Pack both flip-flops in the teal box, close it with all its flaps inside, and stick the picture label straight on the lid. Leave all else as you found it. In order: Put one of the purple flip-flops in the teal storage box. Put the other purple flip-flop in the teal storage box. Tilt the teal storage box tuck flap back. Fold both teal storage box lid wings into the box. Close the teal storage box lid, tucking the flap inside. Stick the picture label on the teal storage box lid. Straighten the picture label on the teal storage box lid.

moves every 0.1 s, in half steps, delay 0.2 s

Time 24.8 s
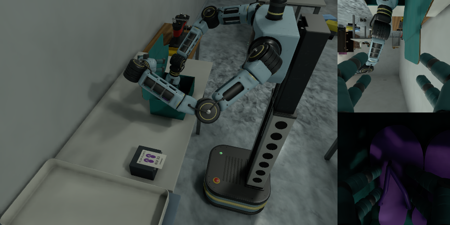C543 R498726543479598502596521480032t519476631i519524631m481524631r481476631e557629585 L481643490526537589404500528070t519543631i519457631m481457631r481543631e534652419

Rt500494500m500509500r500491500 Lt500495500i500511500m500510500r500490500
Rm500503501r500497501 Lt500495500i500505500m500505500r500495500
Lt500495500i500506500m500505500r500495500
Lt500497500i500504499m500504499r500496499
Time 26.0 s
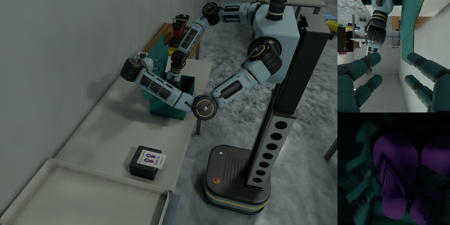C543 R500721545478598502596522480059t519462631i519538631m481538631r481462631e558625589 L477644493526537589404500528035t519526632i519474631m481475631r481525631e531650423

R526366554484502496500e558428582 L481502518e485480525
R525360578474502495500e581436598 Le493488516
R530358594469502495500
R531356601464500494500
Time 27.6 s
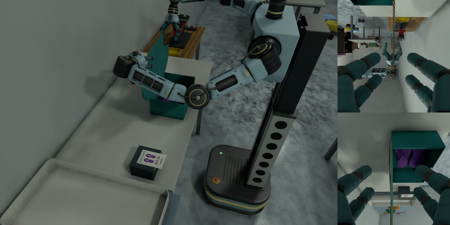C543 R498663595486587452596500472060t519462631i519538631m481538631r481462631e583611617 L469645499526538589404500528036t519526632i519474631m481474631r481526631e527645431

hold
hold
hold
hold
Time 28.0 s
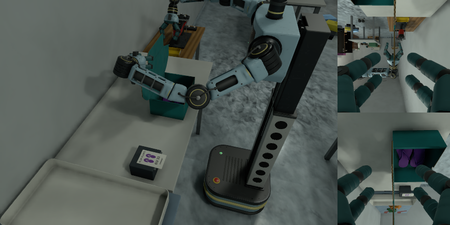C543 R498663595486586452596500471060t519462631i519538631m481538631r481462631e583611617 L469645499526538589404500528036t519526632i519474631m481474631r481526631e527645431

R504500496 L503498497
L501498496
hold
hold
hold
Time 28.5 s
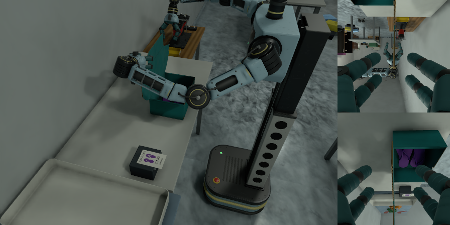C543 R498663595486586452596500471060t519462631i519538631m481538631r481462631e583611617 L469645499526538589404500528036t519526632i519474631m481474631r481526631e527645431

L509508517t500494499i500504500m500505500r500495500
L515516536
L522524556t500494500i500504500m500505500r500495500
L523526566t500495500i500504500m500505500r500495500
R501498499 L525526567t500496500i500504500m500505500r500495500
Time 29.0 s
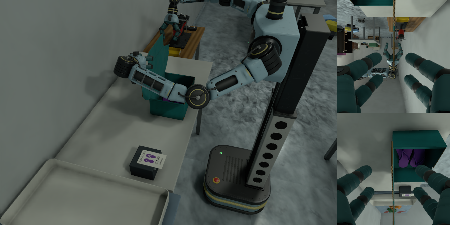C543 R498663595486586452596500471060t519462631i519538631m481538631r481462631e583611617 L470646501526538589404500528029t519522631i519476631m481477631r481523631e527646431

L522524562t500495500i500504500m500505500r500495500
L517518543t500495500i500504500m500505500r500495500
Lt500495500i500504500m500505500r500495500
Lt500495500i500504500m500505500r500495500
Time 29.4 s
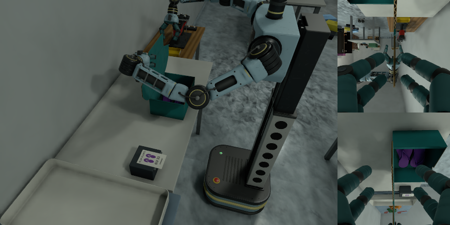C543 R498663595486586452596500471060t519462631i519538631m481538631r481462631e583611617 L473651511526538589404500528020t519517631i519481631m481482631r481518631e528649435

Lt500495500i500504500m500505500r500495500
Lt500495500i500504500m500505500r500495500
Lt500495500i500504500m500505500r500495500
Lt500495500i500501500m500505500r500495500
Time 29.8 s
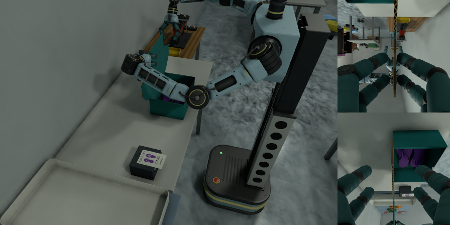C543 R498663595486586452596500471060t519462631i519538631m481538631r481462631e583611617 L474652515526538589404500528010t519511631i519485631m481488631r481512631e528650436

Lt500499500i500498500m500505500r500495500
Lt500498499i500503499m500504498r500497499
L504498498502500504500t500493496i500510496m500512494r500491495
L514500497506500520500t500488494i500518493m500518490r500484491
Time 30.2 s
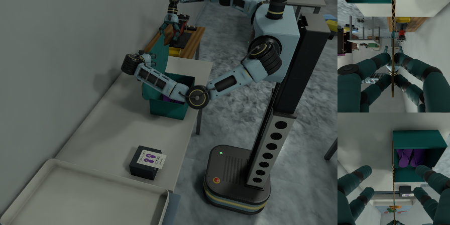C543 R498663595486586452596500471060t519462631i519538631m481538631r481462631e583611617 L474652514526538589404500528003t519507632i519487631m481491632r481508631e528650436

L524500492512500536500t500488493i500517492m500520489r500483490
L534500488516500553500t500489495i500515493
L541502486519500564500m500518490
L541506486521500569500r500482490e557556457
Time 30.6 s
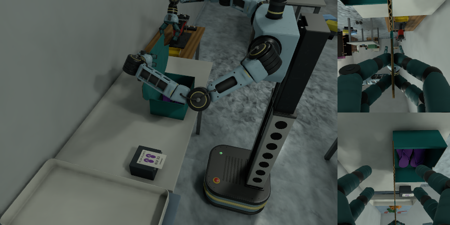C543 R498663595486586452596500471060t519462631i519538631m481538631r481462631e583611617 L475652514523537590404491528000t519505630i519491629m481493631r481506630e530652434

L541508486522500570500t500491495i500516492m500516491e561556464
L538510486521500572500
L534512488521500572500
L532516489522500573500
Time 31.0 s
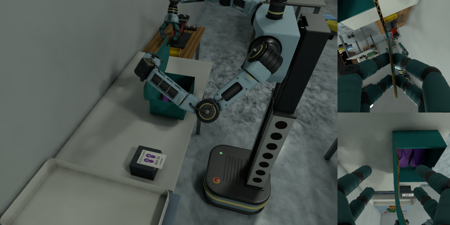C543 R498663595486586452596500471060t519462631i519538631m481538631r481462631e583611617 L481653513510534594414456525000t519504630i519490630m481494630r481508631e539660426

L529518489522502573500t500493497m500514493
L527520489522502573500
L524522492522502573500
L521524492521500574500
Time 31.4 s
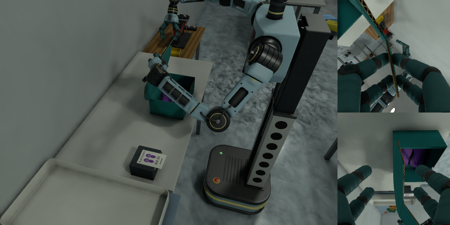C543 R498663595486586452596500471060t519462631i519538631m481538631r481462631e582611617 L486655511498525597437425518000t519503629i519489630m481495629r481509631e549668422

L518524492521500574500e560538524
L517524494521500574500
L513526495521500574500
L510528495522500573500
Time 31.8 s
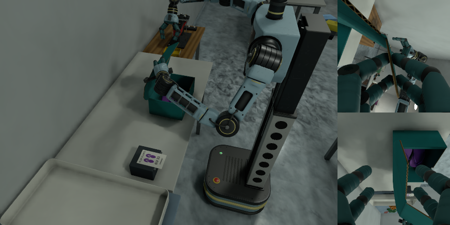C543 R498663595486586452596500471060t519462631i519538631m481538631r481462631e582611617 L489658510492511599471405508000t519503630i519489630m481496630r481509631e559674423

L507530498521500574500
L504530498521498574500
L503528500521498574500t500494497i500519491m500513494r500479489
L499528501521498574500
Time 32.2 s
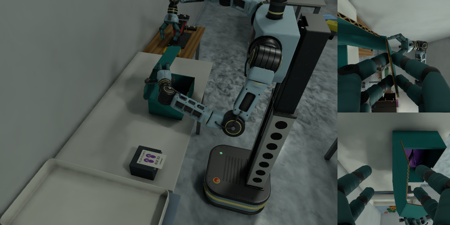C543 R498663595486586452596500471060t519462631i519538631m481538631r481462631e582611617 L490662510491496599509400497000t519503630i519489630m481495630r481509631e566678428

L496528502521500574500
L493526502521500572500
L494524500519500564500
L497514500514498546500
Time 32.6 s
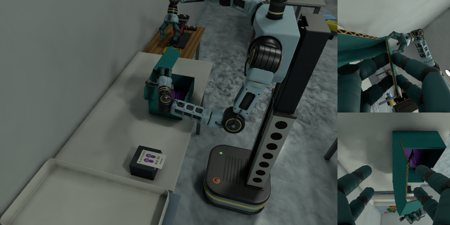C543 R498663595486586452596500471060t519462631i519538631m481538631r481462631e582611617 L490667510495482598547413486000t519503630i519489630m481495630r481509631e567680436

L500508500
L503502500503498514500
hold
hold
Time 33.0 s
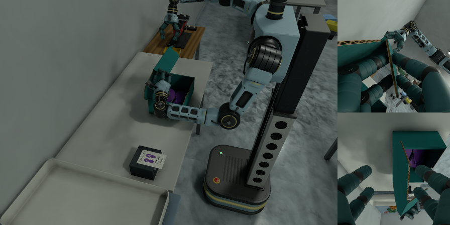C543 R498663595486586452596500471060t519462631i519538631m481538631r481462631e582611617 L489670510501473596568430479000t519503630i519489630m481495630r481509631e564680440

hold
R510500498503498506500t500506500i500494500m500494500r500506500 L500492500492500479500t500496498i500515493m500510495r500484492
R517498494503498511500t500512500i500488500m500488500r500512500 L500486500486500457500t500499499i500505498m500503498r500494498e515504484
R517498494503498511500t500512500i500488500m500488500 L501480499480500434500t500501500i500499500m500499500r500501500
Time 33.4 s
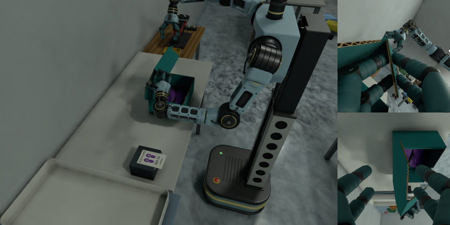C543 R498663595486586452596500471060t519462631i519538631m481538631r481462631e582611617 L489670510502472596570432479000t519503630i519489630m481495630r481509631e564679441

Rt500502500i500496500m500496500r500503500 L501476499476498420500t500503500i500496500m500497500r500503500
R507498498t500505499i500491498m500491498r500509498 L501474499475498413500t500504500i500495500m500495500r500505500
Rt500501500i500498500m500498500r500503500 L500472494475498410500t500520500i500482500m500481500r500516499
Rt500506499i500493499m500493499r500508498 L498464482475498410500t500522500i500487501r500518499
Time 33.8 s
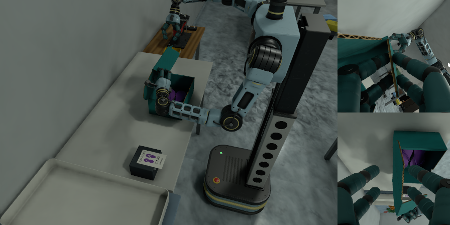C543 R500663594482586453596505472039t519473631i519528631m481528631r481471632e586611619 L489667510495482598547413487002t519506630i519488630m481494630r481512632e566680436

Rt500499501i500501501m500501501r500500501 L496458463473498409500t500520500i500492501r500517498e471468429
Rt500503499i500495499m500495499r500505499 L495452438472498410500t500506500m500493500r500511498
Rt500499501i500502501m500502501r500498501 L490452420470496412500t500499500r500503499
L479464423462486418500t500496501r500496501
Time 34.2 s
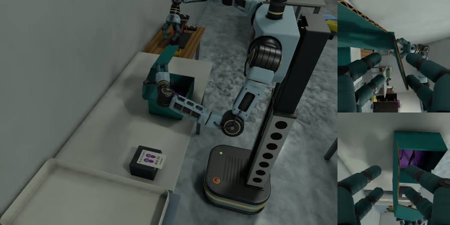C543 R500663595482586453596505472031t519476631i519523630m481523630r481477630e587611619 L488663508490501599499400501036t519527631i519475631m481478631r481529631e564677426

L466482437452478425500r500493501
L456498453444474431500r500493501
L451506459439470434500e417422474
L448508462437468435500
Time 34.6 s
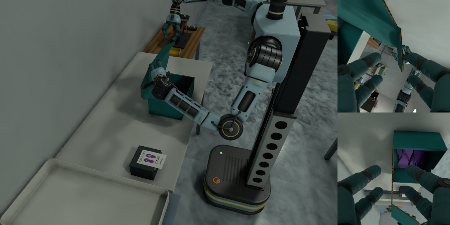C543 R500663594482586453596505472033t519475631i519524631m481524631r481476631e587611619 L485658497491525596455413518034t519526631i519475631m481475631r481530631e557668413

L446508461436466437500
L445508462436468437500
L447510463436468437500
L451508468439470442500
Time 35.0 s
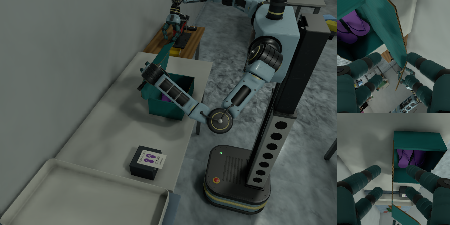C543 R500663594482586453596505472034t519475631i519525631m481525631r481475631e587611619 L477660491492559581424444533034t519525631i519475631m481475631r481525631e544656410

L457506473446474449500
L471502481461482466500
hold
L497498494490496493500
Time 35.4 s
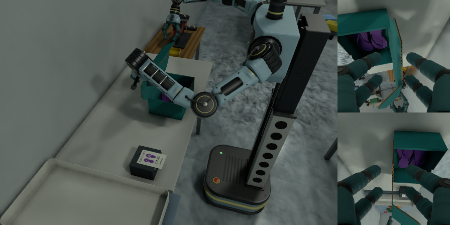C543 R500663594482586453596505472034t519475631i519525631m481525631r481475631e587611619 L469663484504582557406484531034t519525632i519475631m481475631r481525631e530644419

L503498497
hold
hold
hold
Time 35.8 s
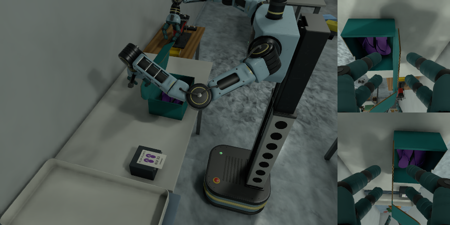C543 R500663594482586453596505472034t519475631i519525631m481525631r481475631e587611619 L467663483509587549404494528034t519525632i519475631m481475631r481525631e527640423

hold
hold
R503498497e496524499 Le500500503
Re496544499 Le500500503
Re496562496
